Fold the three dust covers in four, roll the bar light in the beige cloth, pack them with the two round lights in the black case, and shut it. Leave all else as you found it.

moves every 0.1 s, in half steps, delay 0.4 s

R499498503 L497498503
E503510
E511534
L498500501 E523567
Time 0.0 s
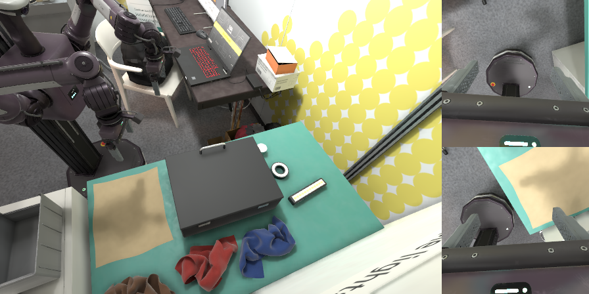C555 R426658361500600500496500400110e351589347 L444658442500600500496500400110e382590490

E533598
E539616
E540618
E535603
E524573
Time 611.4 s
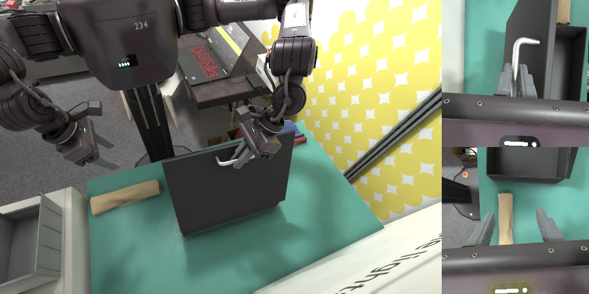C555 R437625329534593516543500410062e341563334 L517624324456587475469511594010e554562418

L523498464500494500500
L523498464501494502500
L523500464
L523500464500494500500
L524502466501494502500
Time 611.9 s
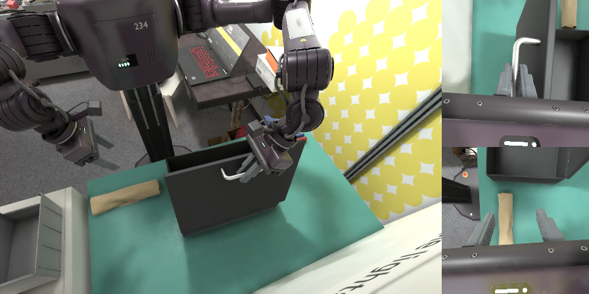C555 R437625329534593516543500410062e340563334 L520622313454585476469509595010e549561408

L522504467
L520504474502494499500
L518502484503496500500
L515500493
hold
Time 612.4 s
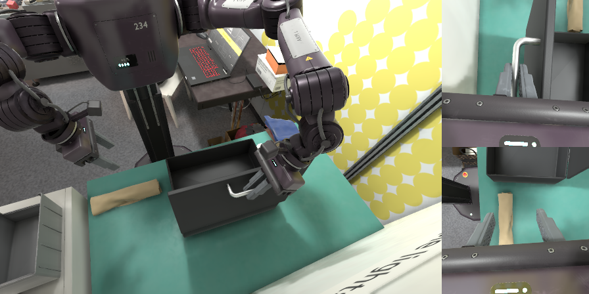C555 R437625329534593516543500410062e340563334 L524623302451584478469507595010e541560396

hold
hold
hold
L512498503500494497500
L513498500
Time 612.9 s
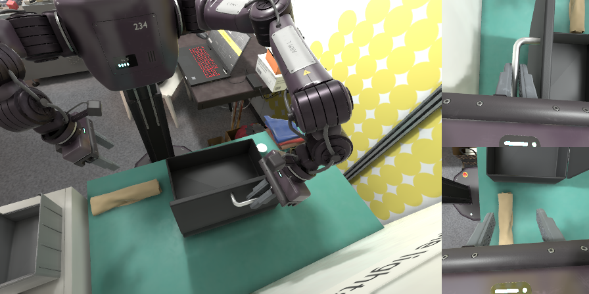C555 R437625328534593516543500410062e340562334 L525624298450584479469505595010e534561388

L515498496502494499500
L515500493
L513500494502494499500
L499498508500500500500
hold
L499498511
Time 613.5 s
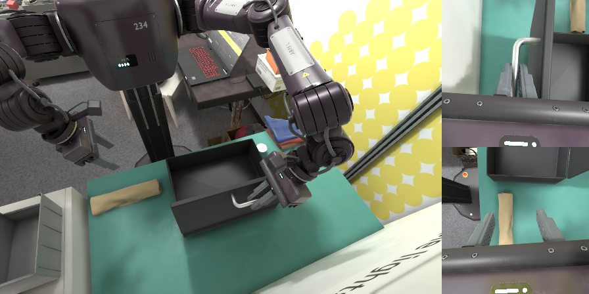C555 R437625329534593516543500410062e340562334 L526624297449584480468504595010e532561386

hold
hold
hold
hold
L501500504
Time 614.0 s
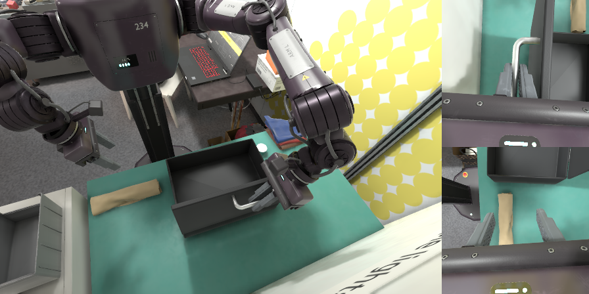C555 R437625329534593516544500410062e340563334 L526624297450584480469504595010e531561386

L502500499502498503500
L503502495
L503502495502498503500
L503502495
L503502495501498502500
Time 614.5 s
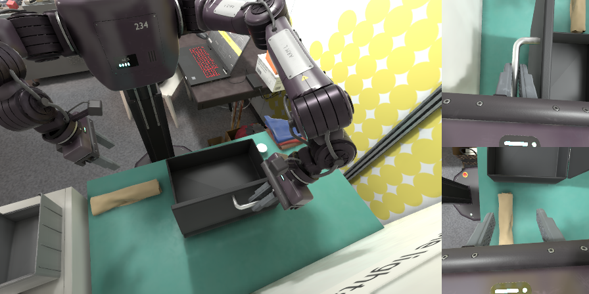C555 R437625329534593516543500410062e340563334 L526624297449584480469504595010e531561386

L503502495501498502500
L503502495
L504502492501498502500
L504502492
L502502496500498500500
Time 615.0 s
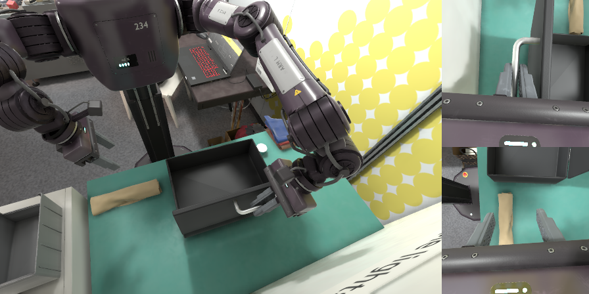C555 R437625329534593516543500410062e340563334 L527625294447583483469500595010e524564380

L502502499500498500500
L501500502
hold
hold
hold
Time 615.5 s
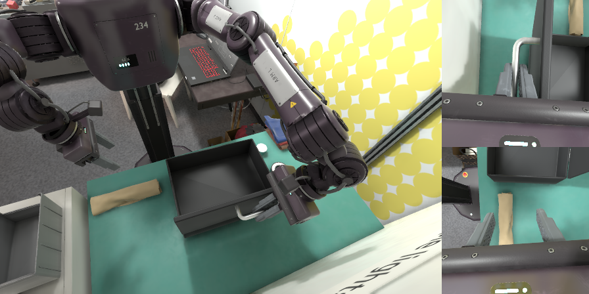C555 R437625329534593516543500410062e340563334 L528625291446583484469498595010e521567377

hold
L501500507
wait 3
L501500507500498500510
hold
hold
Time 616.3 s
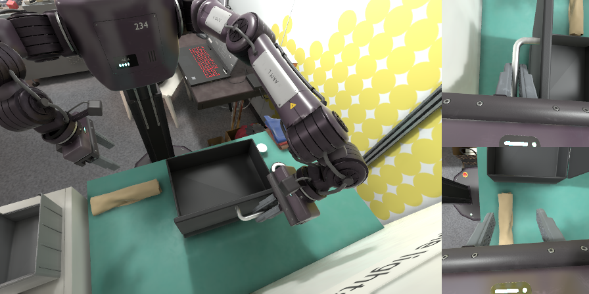C555 R437625329534593516543500410062e340563334 L528626291446583484469498595010e521567377

hold
hold
hold
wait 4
L499498506
hold
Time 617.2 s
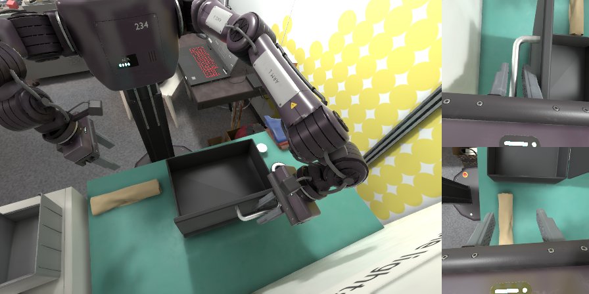C555 R437625329534593516543500410062e340563334 L528626292446583484468498595020e521567377

hold
hold
hold
L498498507
L496498508
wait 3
R497500502 L503494508
